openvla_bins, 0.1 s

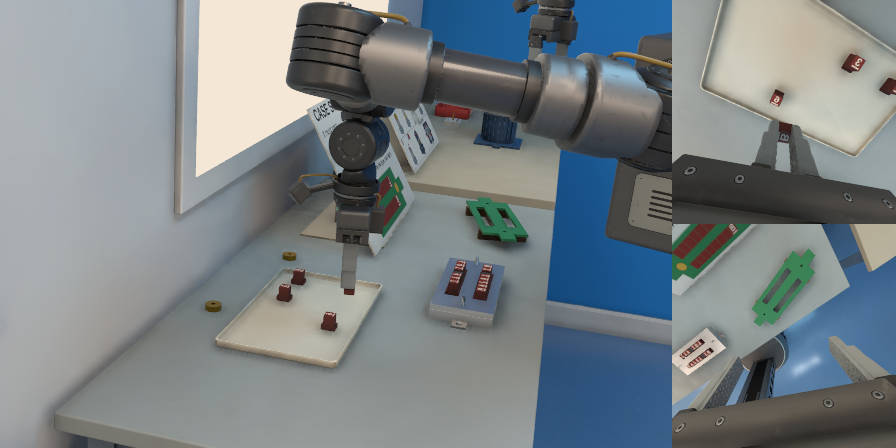R 413 -289 1710, -7 95 31, 60 -21 77, 110. L 18 80 1298, -7 95 31, 3 -31 95, 15. Camera 561, 7 -95 -31

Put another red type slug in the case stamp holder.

128 128 128 128 128 128 255 146 126 138 130 93 117 23
